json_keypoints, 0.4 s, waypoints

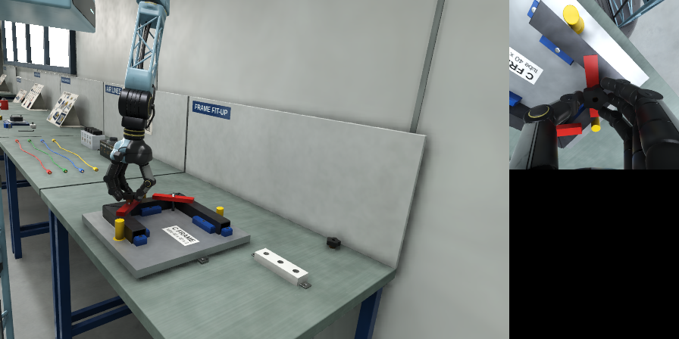R 262 283 119, -5 2 -100, -88 47 5, 37, tips 0 -28 175, 30 19 176, 0 32 179, -30 19 176. Camera 277 -772 481, 34 91 -24, 94 -32 10
{"arm": {"points": [267.4, 280.2, 238.9, 286.6, 269.9, 117.5, 236.6, 296.3, 120.6], "thumb": [0.0, -27.6, 174.9], "index": [30.3, 19.5, 175.9], "middle": [0.0, 32.3, 178.7], "ring": [-30.3, 19.1, 176.1]}}

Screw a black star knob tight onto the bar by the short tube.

{"arm": {"points": [264.8, 278.3, 236.6, 273.7, 267.7, 115.7, 247.7, 298.5, 117.8], "thumb": [0.0, -18.2, 172.9], "index": [30.3, 20.2, 176.0], "middle": [0.0, 15.3, 174.7], "ring": [-30.3, 19.9, 176.2]}}
